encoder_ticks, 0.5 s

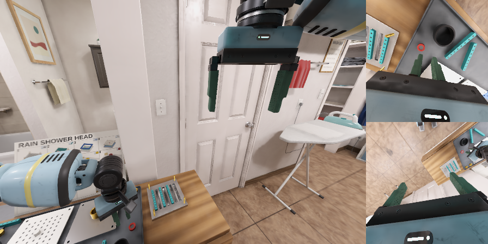R joints 155 21 -87 76 -52 115 -115, 419 -106 487, 0 0 -100, 0 100 0, 110. L joints 120 48 -108 113 90 -77 107, 450 223 74, 0 0 -100, -68 74 0, 23. Torso joints 450. Base. Camera 181 3 543, 93 3 -36, 3 -100 0
3807,2285,1056,2914,1454,3355,740,110,3408,2593,819,3335,3074,1174,3264,23,450,0,0,2048

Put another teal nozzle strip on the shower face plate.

3809,2284,1057,2911,1453,3358,739,110,3438,2840,777,3533,3019,1148,3345,23,449,0,0,2048
